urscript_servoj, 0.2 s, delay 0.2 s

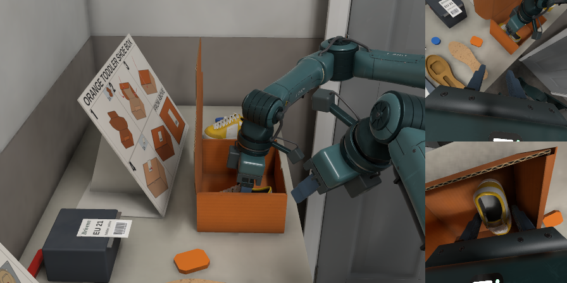R joints 88 28 -92 91 -100 82 -122, 518 -94 42, 16 2 -99, -10 99 1, 66. L joints 92 60 -65 133 -88 75 -152, 391 125 226, 41 -45 -79, -74 -68 0, 46. Torso joints 340. Base. Camera 444 788 655, 13 -87 -48, -99 -15 0
servoj([1.5289, 0.4908, -1.6008, 1.5966, -1.7437, 1.4302, -2.1258]) # right
rq_move(102) # right
servoj([1.6001, 1.0500, -1.1300, 2.3190, -1.5365, 1.3103, -2.6513]) # left
rq_move(148) # left
set_torso([0.340])
set_base([0.000, 0.000, 0.0000])

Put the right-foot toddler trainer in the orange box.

servoj([1.5368, 0.4916, -1.5967, 1.5979, -1.7373, 1.4374, -2.1267]) # right
rq_move(108) # right
